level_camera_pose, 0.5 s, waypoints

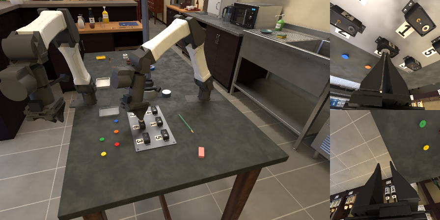R -354 391 508, 1 100 -6, 100 0 8, 20. L -92 479 642, -16 97 -17, 69 -1 -72, 4. Camera 1375, 1 56 83, 100 -2 0
R412598377501600494600500508020 L477620410484597483569499428004

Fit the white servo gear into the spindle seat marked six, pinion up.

L477621410484597483569499428003
